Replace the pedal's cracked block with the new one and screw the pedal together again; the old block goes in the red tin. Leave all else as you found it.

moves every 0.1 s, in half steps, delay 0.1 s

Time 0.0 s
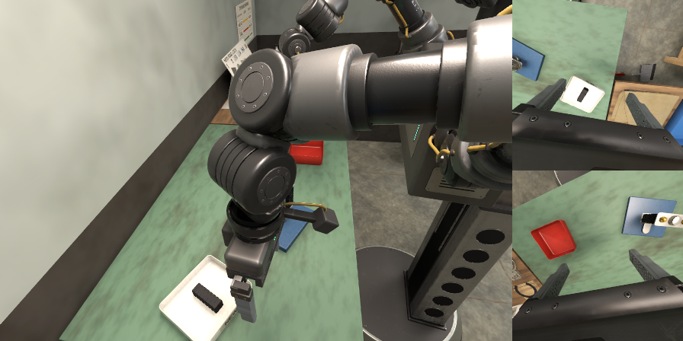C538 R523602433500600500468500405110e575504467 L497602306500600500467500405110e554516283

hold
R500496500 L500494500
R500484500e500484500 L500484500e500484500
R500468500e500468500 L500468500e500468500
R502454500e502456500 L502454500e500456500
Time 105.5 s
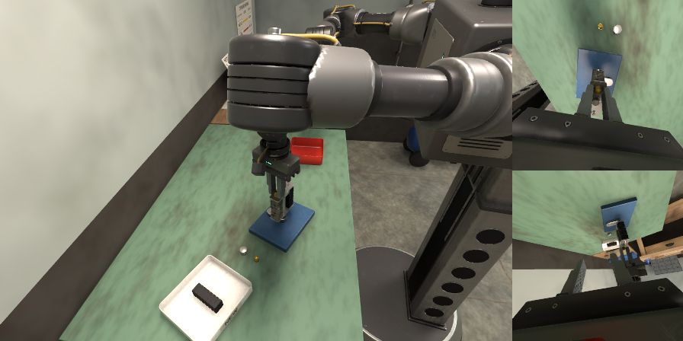C538 R520605439454564439580500440045e575555540 L507625379500600500433500574017e504531324

L500500500500624500500
L502500500500624500500e502492502
L500500500500626500500
L500500500500624500500
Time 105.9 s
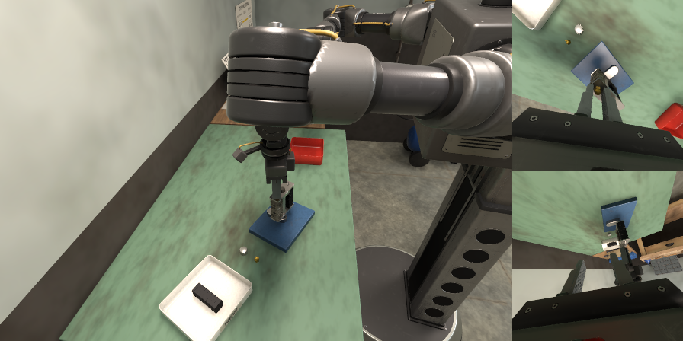C538 R520605439454564439580500440045e575555540 L507625379500600500514500599017e504529324

L500500500500626500500e501490504
L500500500500624500500
L500498500500624500500
L500500500500622500500e501492504
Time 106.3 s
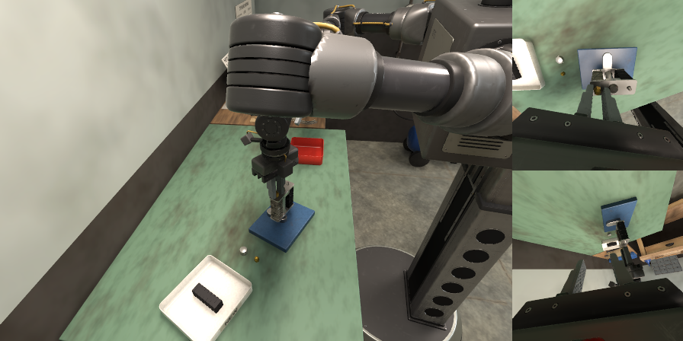C538 R520605439454564439580500440045e575555540 L507625379500600500585500553017e504527325

L500500500500624500500
L500502500500624500500
L500502500500624500500e502492502
L500502500500626500500
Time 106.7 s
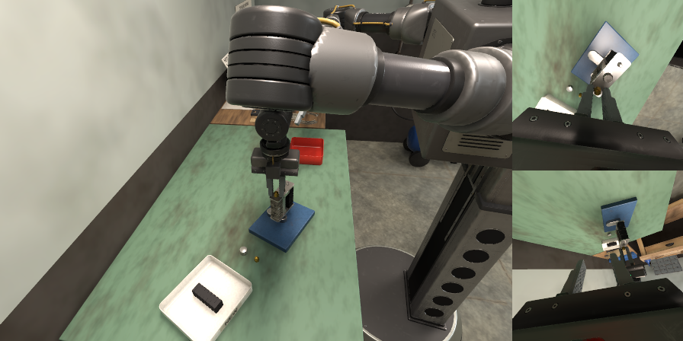C538 R520605439454564439580500440045e575555540 L507625379500600500595500470017e504526326

L500502500500600500500
L502502500500554500500
hold
hold
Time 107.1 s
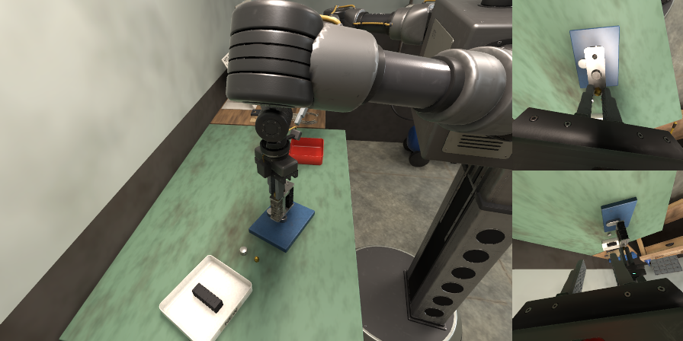C538 R520605439454564439580500440045e575555540 L507626379500600500556500417017e504525327

hold
L500500500500500500483
hold
hold
hold
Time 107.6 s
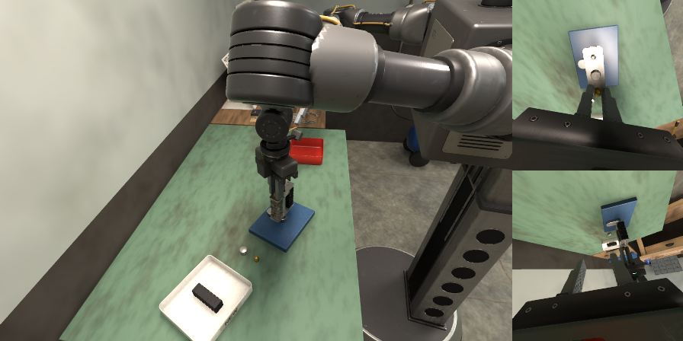C538 R520605439454564439580500440045e575555540 L507626379500600500555500417012e504525327

hold
hold
L500498500500472500500
L500498500500426500500e500500500
L500498500500392500500
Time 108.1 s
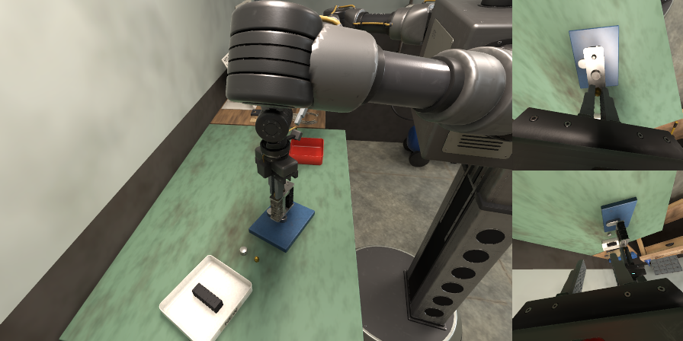C538 R520605439454564439580500440045e575555540 L507626379500600500561500421011e504525327

L500498500500378500500
L500498500500376500500e499506496
L500498500500374500500
L500498498500376500500
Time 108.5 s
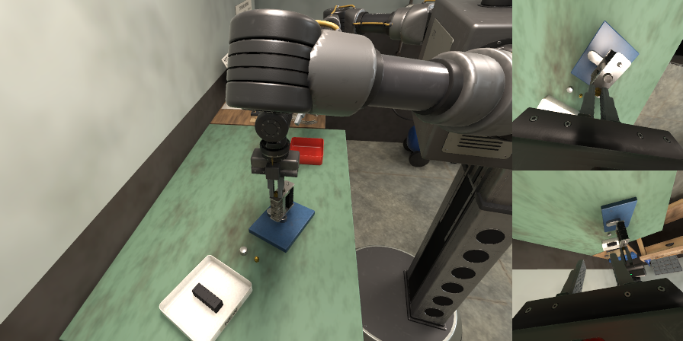C538 R520605439454564439580500440045e575555540 L507626379500600500599500489011e504526326

L500498498500376500500e501506496
L502498498500374500500
L502498500500376502500
L502498500500374500500e498506498
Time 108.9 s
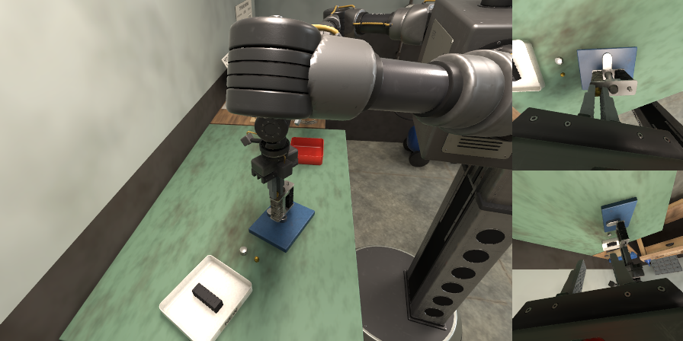C538 R520605439454564439580500440045e575555540 L506626379500600500572500569011e504528325

L502498500500376500500
L502498500500376500500
L502498500500376500500e500504500
L502498500500376500500
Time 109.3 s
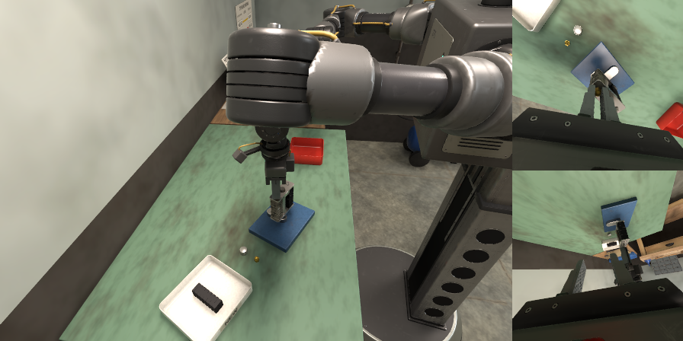C538 R520605439454564439580500440045e575555539 L506626379500600500493500600011e504530324

L502498500500374500500
L502498500500376500500e499506496
L502498500500376500500
L502498500500374500500
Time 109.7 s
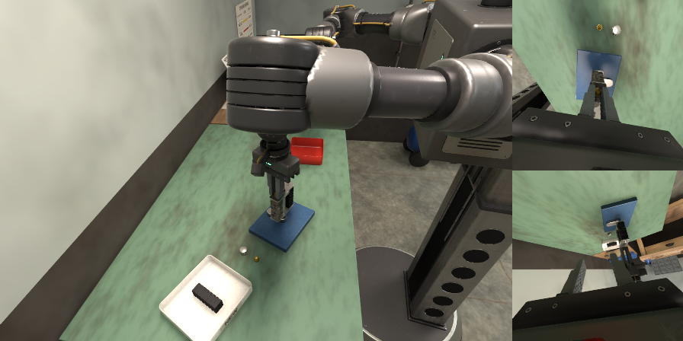C538 R520605439454564439580500440045e575555539 L506626379500600500419500559011e503531324

L502498500502374500500e501504496
L502498500502376500500
L500498500500376500500
L500498500500400498500
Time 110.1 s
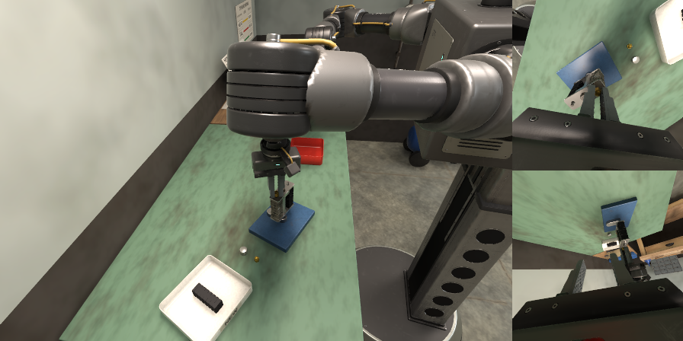C538 R520605439454564439580500440045e575555539 L507626379499600500403499476011e503532323

L500496500500446500500
hold
hold
hold
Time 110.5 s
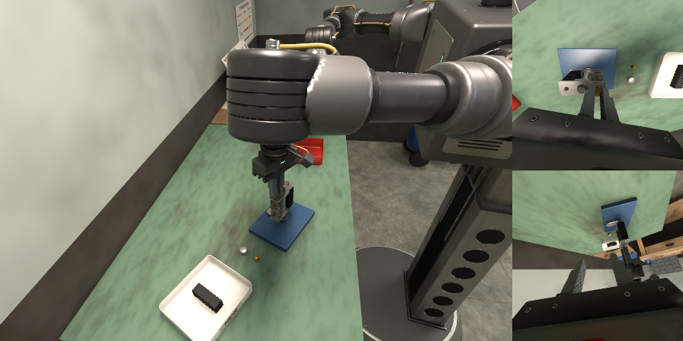C538 R520605439454564439580500440045e575555540 L507625379500600500424500435011e503533323

L500498500
hold
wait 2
L500490500500514500500
L499480496500532500500e505478493
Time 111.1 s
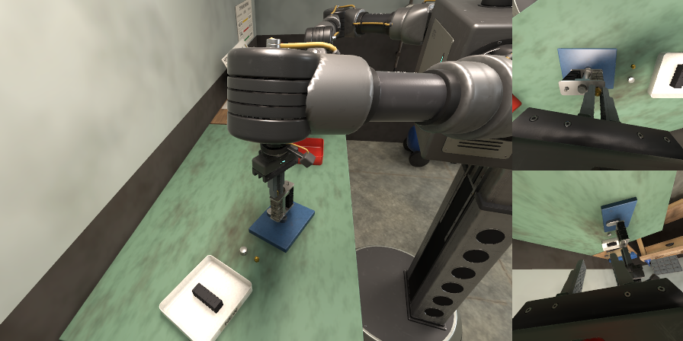C538 R520605439454564439580500440045e575555540 L507625379500600500423500436011e503533323

L494474475500556500500e513472474
L491476448500576500500e523462451
L488494421500588498500e529474430
L484516408500592500500
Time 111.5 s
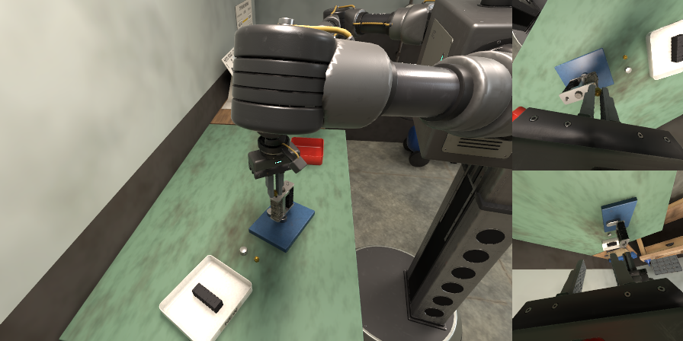C538 R520605439454564438580500440045e575555540 L505620373499600500403500474011e506528318

L482546409500594500500
L483568422500592500500
L487584435498592500500
L489592445498594502500
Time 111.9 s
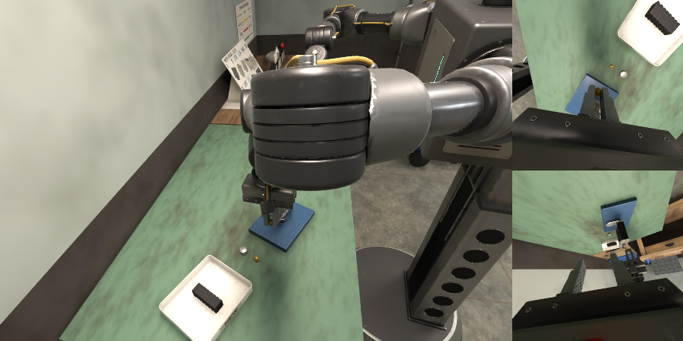C538 R520605439454564439580500440045e575555540 L502630355501600501407500538011e511532303

L493598460500594502500e504570476
L496602475500592502500e500580486
Re500498500 L498600487502584502500e498578498
L498588498502570502500e497562508
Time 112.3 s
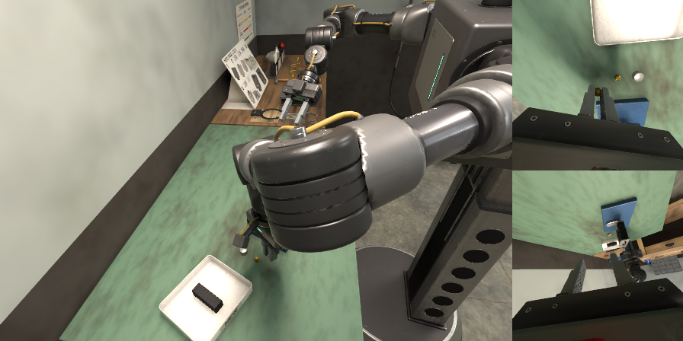C538 R520605439454564439580500440045e575555540 L500651348501600500449501586011e512546298

L500560502500544500500
L500530502500518500500
L502510502
hold
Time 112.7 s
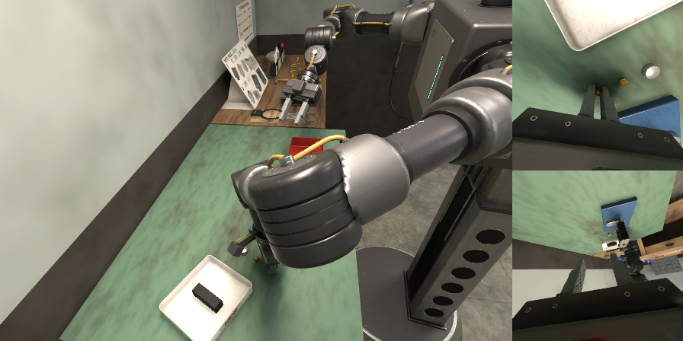C538 R520605439454564439580500440045e575555539 L500661348500600500473500596011e511555300

hold
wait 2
L500500500500500500510
L500500500500500500509
hold
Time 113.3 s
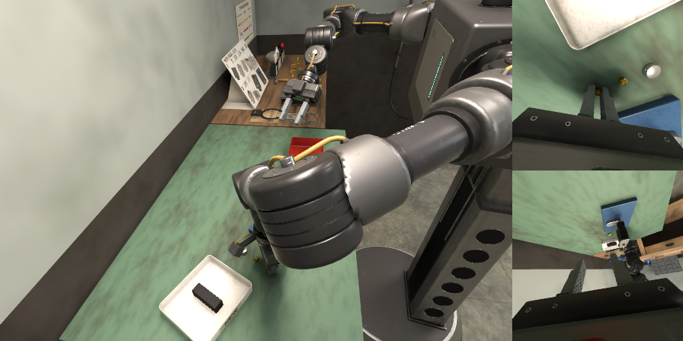C538 R520605439454564439580500440045e575555539 L500662348500600500473500596011e511555300

hold
L500494500500498500500
L500484500500494500500
L500458500500486500522
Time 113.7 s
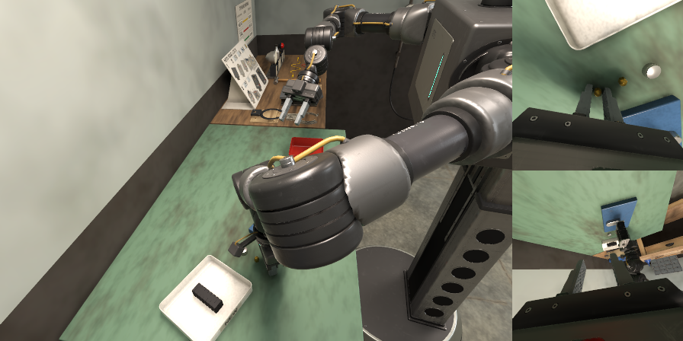C538 R520605439454564439580500440045e575555539 L500661348500600500472500596020e511555300

L500428500500478500500
L501404506500472500500
L505394515500470500500e505436493
L509392528500470500500e501434508
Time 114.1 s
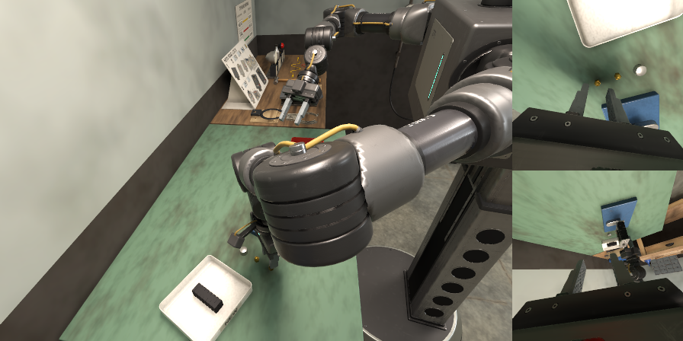C538 R520605439454564439580500440045e575555540 L500649348500600500460500591040e512548297

L512396545500470500500e493436525
L518404560498470500500e484436542
L520414573498472498500e481424564
L524436583500472498500e478436577
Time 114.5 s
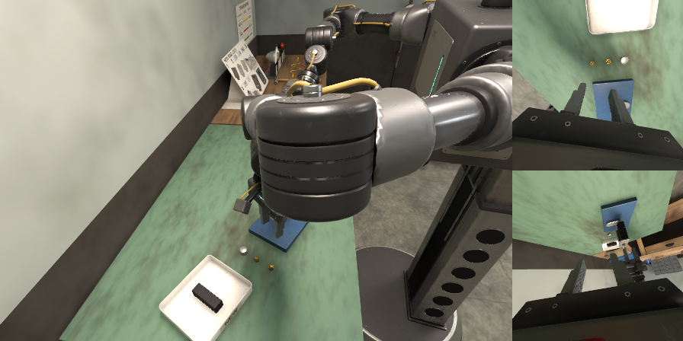C538 R520605439454564439580500440045e575555540 L503627356499600500441499581042e511535301

L528460594500470498500e475456595
L529482601500472498500e472476603
L527498598500474500500
L523508577500480500500
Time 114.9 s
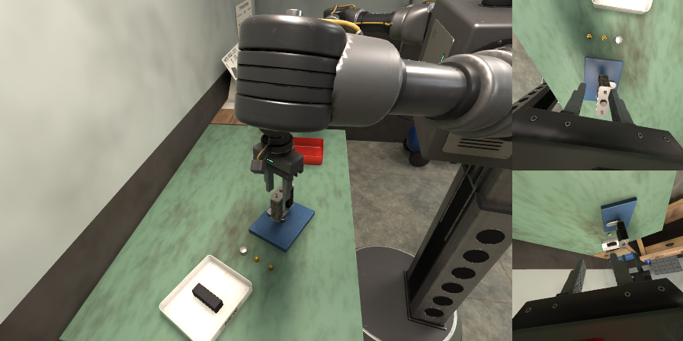C538 R520605439454564439580500440045e575555539 L508618374500600500426500567042e506525319

L515518543500488500500
L503516515
L500510500
hold
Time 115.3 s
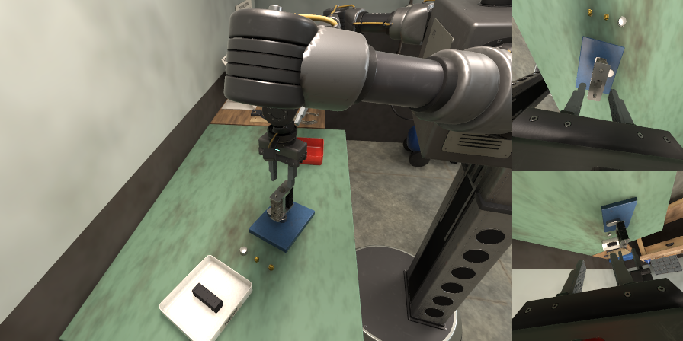C538 R520605439454564438580500440045e575555539 L511621385500600499420500560042e503527330

hold
hold
hold
hold
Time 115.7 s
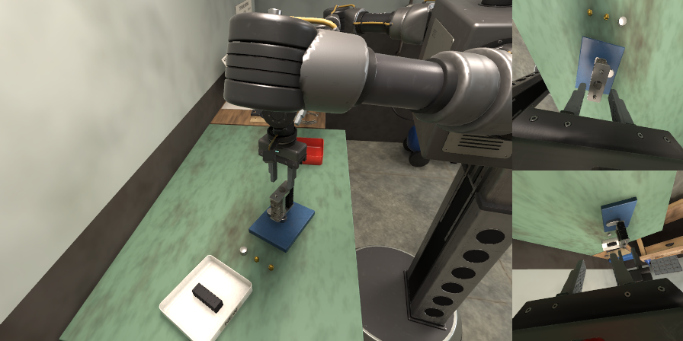C538 R520605439454564439580500440045e575555539 L511621385500600500420500560042e503527330

hold
L500510500
L500522500500502500500
L500536500
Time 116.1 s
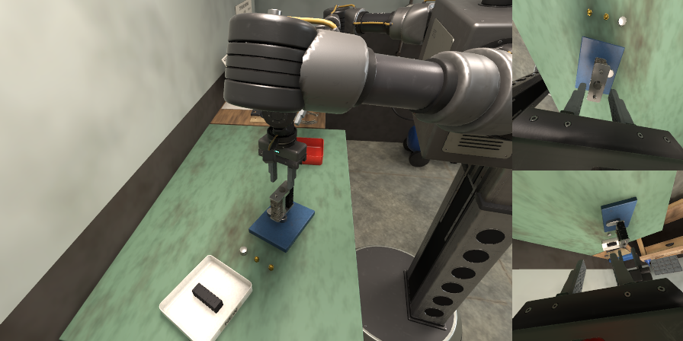C538 R520605439454564439580500440045e575555540 L511622385500600500420500560042e503527330

L500540500
L500532498
L500520498
hold
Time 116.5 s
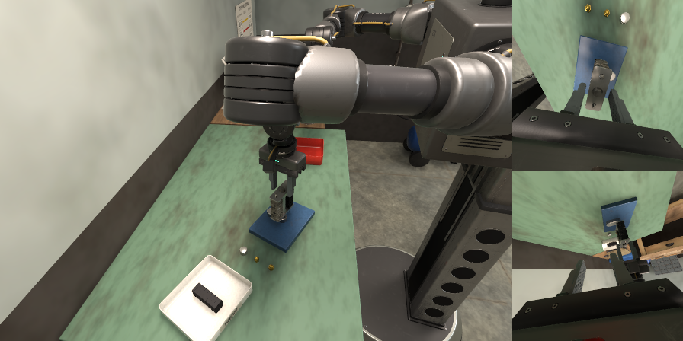C538 R520605439454564439580500440045e575555540 L511629385500600500420500560042e502533331

hold
hold
L500500500500500500460
L500500500500500500460
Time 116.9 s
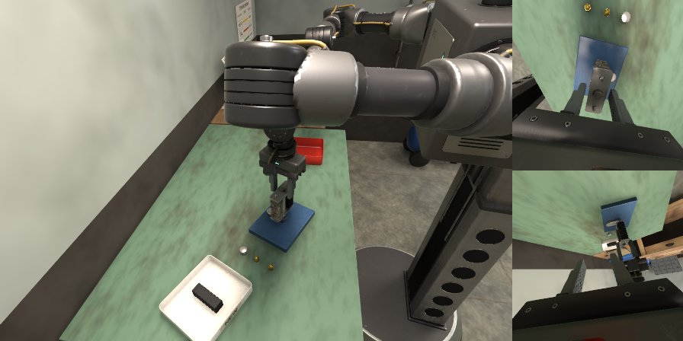C538 R520605439454564439580500440045e575555539 L511630385500600500420500560042e502534331

L500500500500500500460
L500500500500500500469
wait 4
L500492500
L500480500
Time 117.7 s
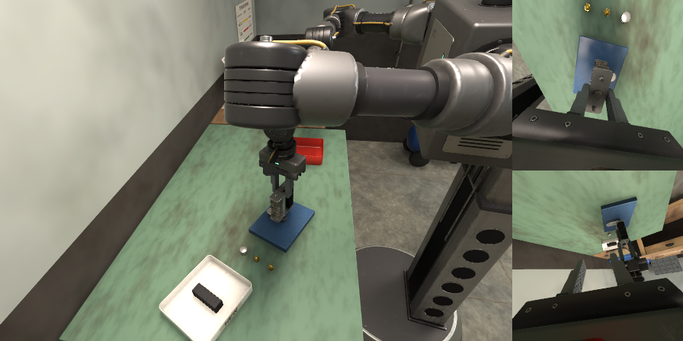C538 R520605439454564439580500440045e575555539 L511630385500600500420500560031e502534331

L502462500
L501452494e510460488
L502456466e516464458
L502470431e522478425
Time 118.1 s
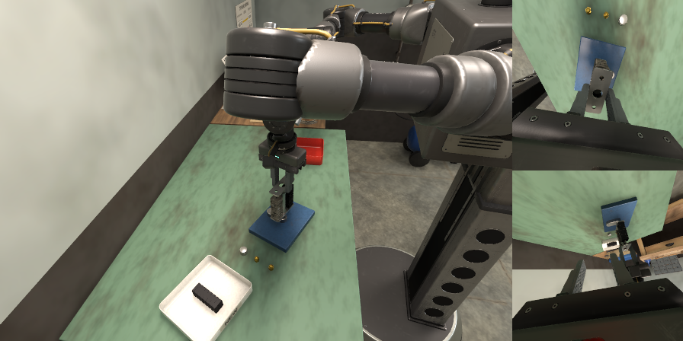C538 R520605439454564439580500440045e575555540 L511623385500600500420500561031e503529330

L503484401e528494397
L504496387e536502387
L504508387
L505518393
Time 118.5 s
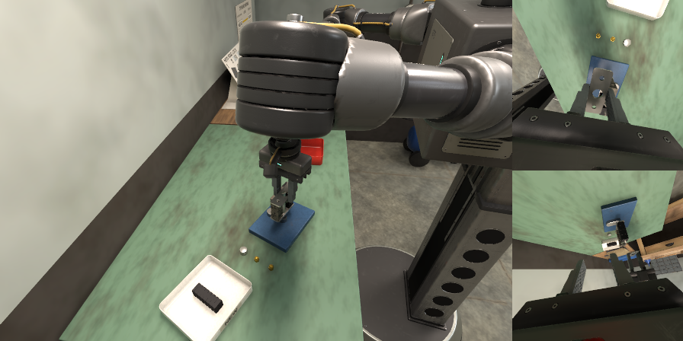C538 R520605439454564438580500440045e575555540 L511619367500600500420499560031e508527311

L503540403
L503562415
L501582427
L501594437500500500500e524558456
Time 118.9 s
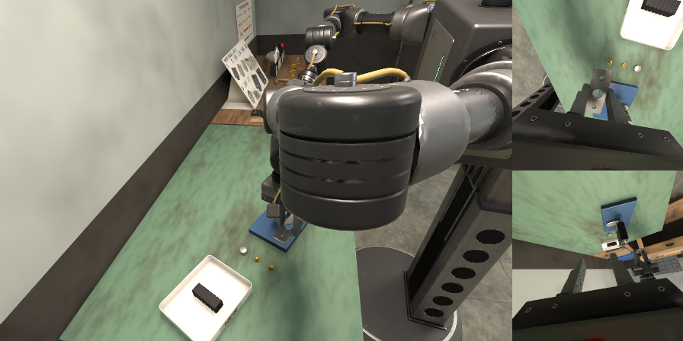C538 R520605439454564439580500440045e575555540 L512627347500600500420500561031e517535292

L502602456e512558476
L501604474e505570485
L502602488e500574500
L501594496e494562511
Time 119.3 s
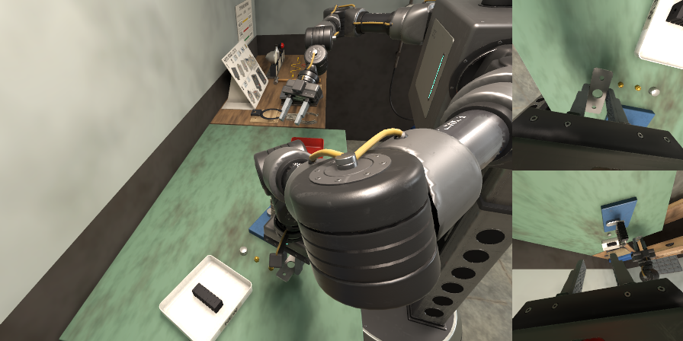C538 R520605439454564439580500440045e575555540 L512647337500600500420500561031e520547286

L500564500
L500534502
hold
hold
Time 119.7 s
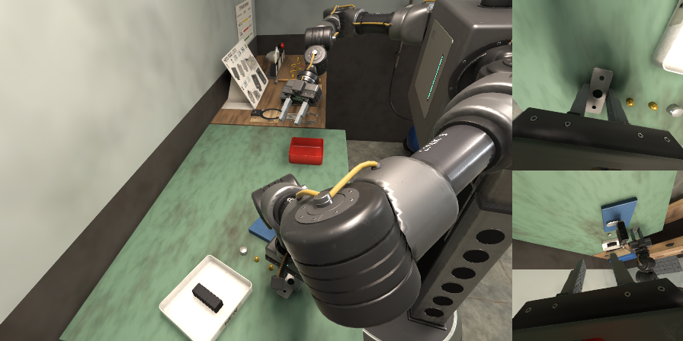C538 R520605439454564439580500440045e575555539 L512662337500600500420500560031e519557287

hold
hold
L500500500500500500510
hold
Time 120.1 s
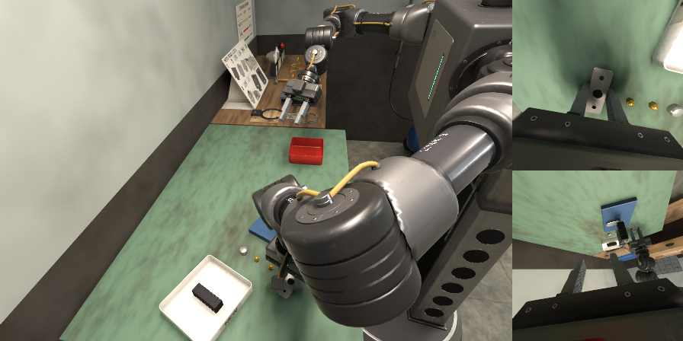C538 R520605439454564439580500440045e575555539 L512662337500600500420500560031e519557287

hold
hold
L500494500
L500484500
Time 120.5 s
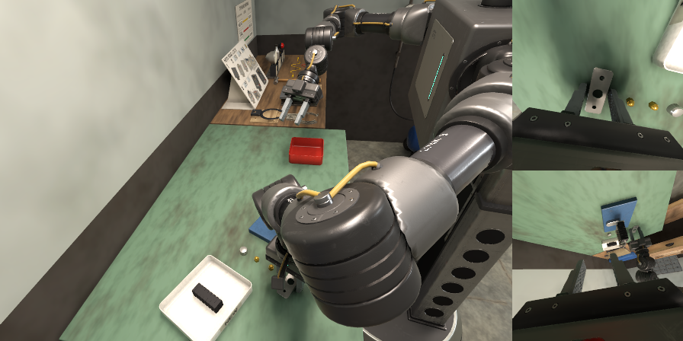C538 R520605439454564439580500440045e575555539 L512662337500600500420500560041e519557287

L500464500
L500440500
L494430497498506502504
L485434493493518505500
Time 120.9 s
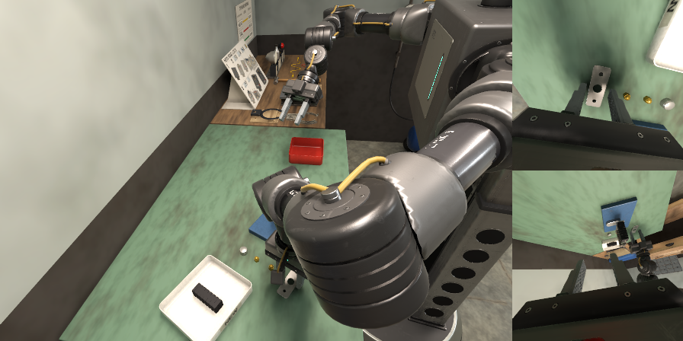C538 R520605439454564439580500440045e575555540 L512655337500600500420500560041e520553285

L470450487488532510500
L453468479485548516500
L440482473482560521500e497486504
L432490472483568525500e508490491
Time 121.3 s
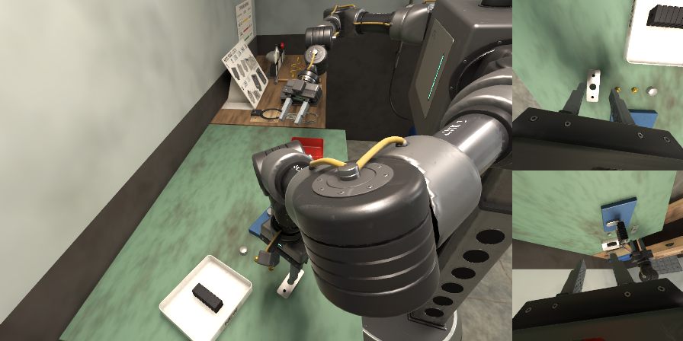C538 R520605439454564438580500440045e575555540 L506644334492600494435499576045e520547285

L432492472487570528500
L430492473490572531500
L429492475494572533500
L431492478498572534500
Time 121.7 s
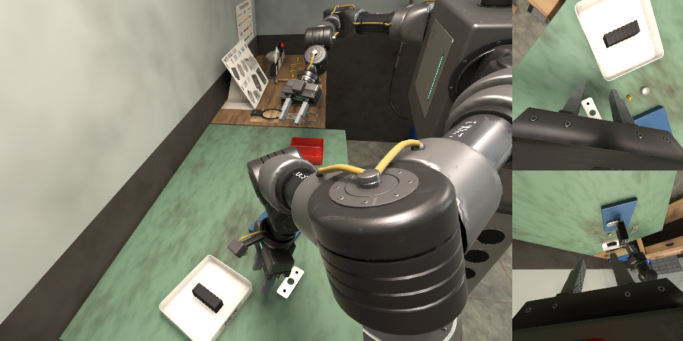C538 R520605439454564438580500440045e575555540 L492642329471595494478499598045e524547280

L432490480502570533500
L432490480506568534500
L436492483511566530500
L444498486512560526500
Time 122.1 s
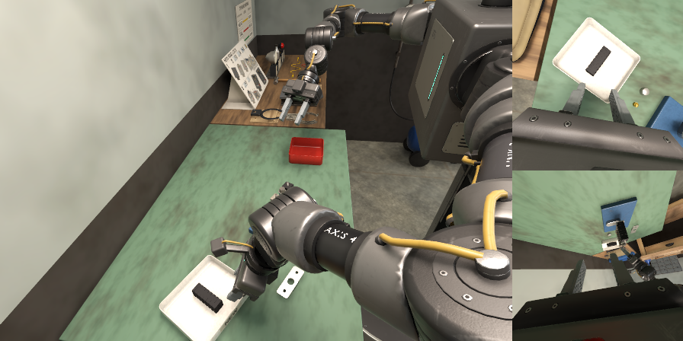C538 R520605439454564439580500440045e575555540 L478641325452587514527500596045e540552267

L455512492512546522500
L468530498509530516500
L479538502506516509500
L489532504
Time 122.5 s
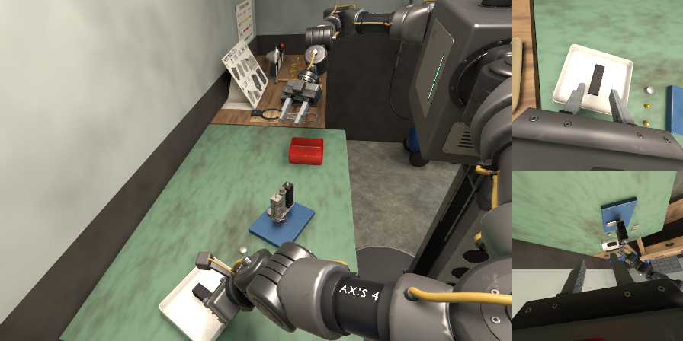C538 R520605439454564439580500440045e575555540 L469644323448578536557500582045e545555264

L495522503
L500510502500500500500
L500502500
hold
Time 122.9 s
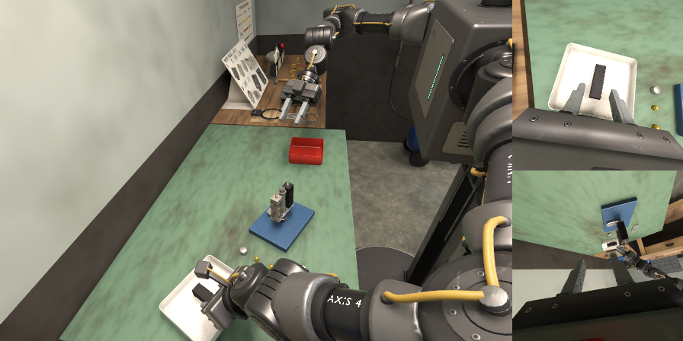C538 R520605439454564439580500440045e575555539 L467648324448576539560500580045e542556265

hold
R500502488
R499504469
R496510440
R495514416
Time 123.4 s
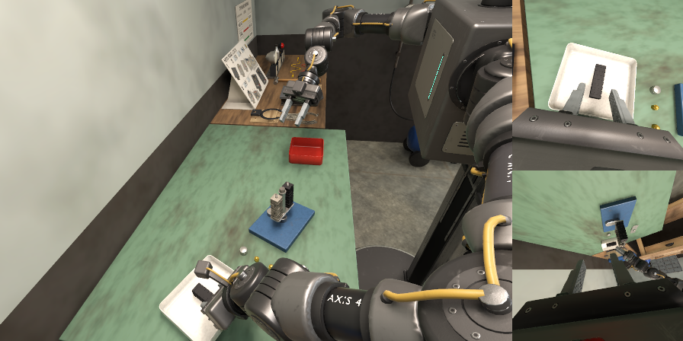C538 R520605436454564438580500440045e573556538 L467648324448576538560500580045e542556265

R494518397
R495518393
R495518391e434512403
R497518394e441508400
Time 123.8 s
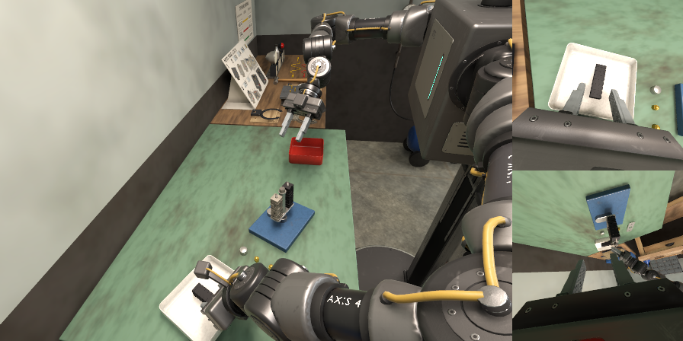C538 R519609417454564439580500440045e560559522 L467648323448576538560500580045e542556265

R493522403500502500500
R491528415
R486534432
R485540447
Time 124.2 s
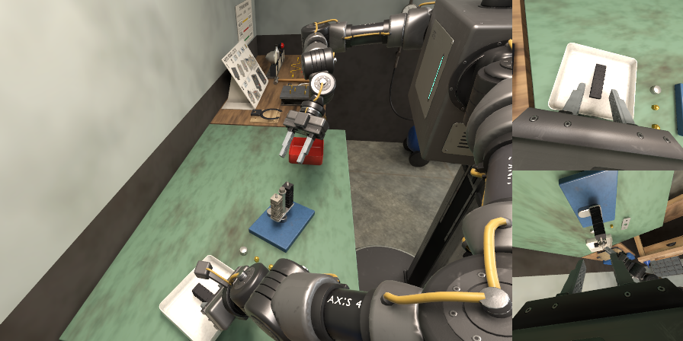C538 R517613397454565439580500440045e550562503 L467648323448576538560500580045e542557265

R481544460
R481544470
R483538479
R490526486
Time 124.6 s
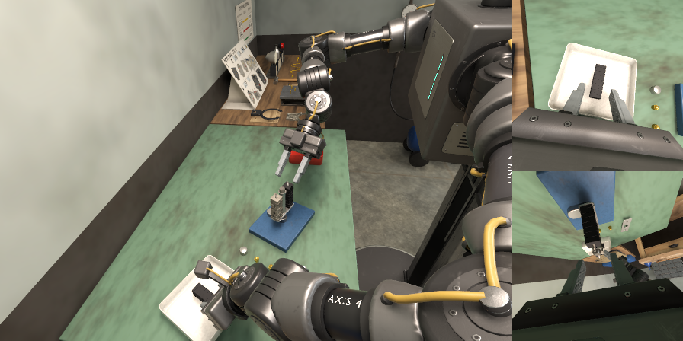C538 R513622388454565439580500440045e548571494 L467648324448576538560500580045e542557265

R495512493
Re500500500
R500500502
hold
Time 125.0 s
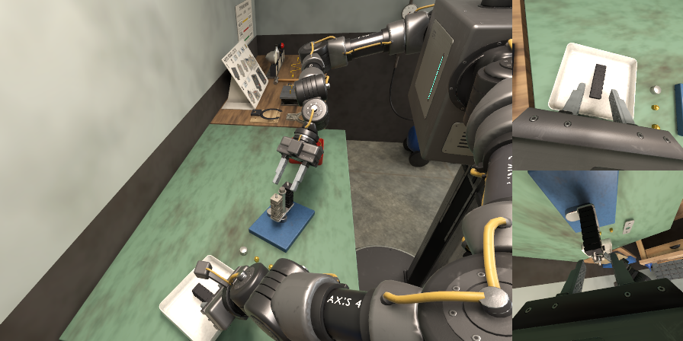C538 R512625386454564439580500440045e548573492 L467648324448576538560500580045e542556265

hold
hold
R499504496
R494510489
